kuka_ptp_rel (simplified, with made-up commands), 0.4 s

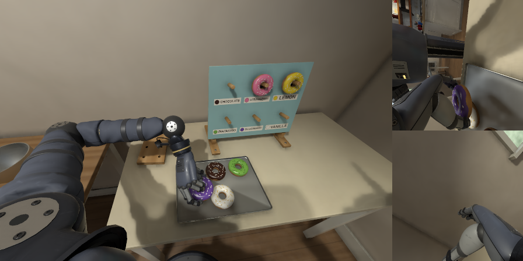R joints 50 68 -4 137 19 -102 138, 472 -428 472, 100 2 -1, 2 -100 -3, 96, tips 15 -12 123, 21 106 124, 4 106 125, -13 107 122, -28 104 102. L joints 64 59 -74 124 120 -74 -129, 334 111 75, 19 -60 -77, 98 16 11, 73, tips 15 -3 125, 24 -91 125, 7 -89 126, -10 -41 61, -21 -40 55. Torso joints 595. Head 24 42. Camera 126 34 533, 68 30 -67, 41 -91 0

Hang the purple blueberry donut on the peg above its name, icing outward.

L: PTP_REL {A1 6.61, A2 -5.97, A3 0.82, A4 2.16, A5 -14.05, A6 4.21, A7 13.08}
L: GRIP(57.3)
